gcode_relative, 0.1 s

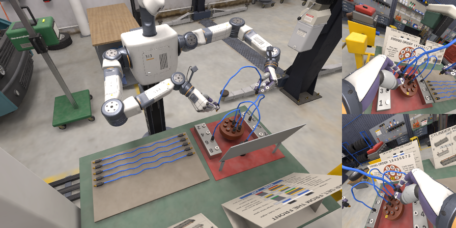R 514 147 278, 25 81 -53, 96 -29 0, 2, tips 14 35 124, 16 59 126, 7 45 63, -10 43 56, -22 42 51. L 505 416 269, 4 -84 -54, -100 -5 0, 3, tips 15 -35 125, 16 -60 126, 7 -45 63, -10 -43 56, -22 -42 51. Base. Camera 1010 -290 902, -63 26 -73, 41 91 -4

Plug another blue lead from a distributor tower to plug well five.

T1 G91 G1 X7.0 Y13.8 Z-13.1 A-0.2 B0.0 C-1.2 S0.0
T2 G91 G1 X11.0 Y6.0 Z-18.5 A0.1 B0.2 C0.6 S0.0
